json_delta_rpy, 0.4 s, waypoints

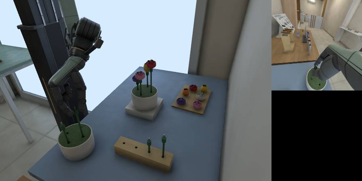R 430 -427 192, 33 -23 -92, -53 -85 2, 6, tips 20 37 149, 22 71 150, 8 55 76, -13 52 68. Camera 802 -736 525, -37 76 -53, 91 41 -5

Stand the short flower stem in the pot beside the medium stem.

{"arm": {"position": {"x": 20.6, "y": 6.7, "z": 30.8}, "grip": 0.10, "thumb": {"thumb_x": 0.0, "thumb_y": -4.0, "thumb_z": 0.0}, "index": {"index_x": -0.9, "index_y": 7.1, "index_z": 0.1}, "middle": {"middle_x": -1.0, "middle_y": -2.2, "middle_z": 11.0}, "ring": {"ring_x": 0.1, "ring_y": -2.6, "ring_z": 10.1}}}
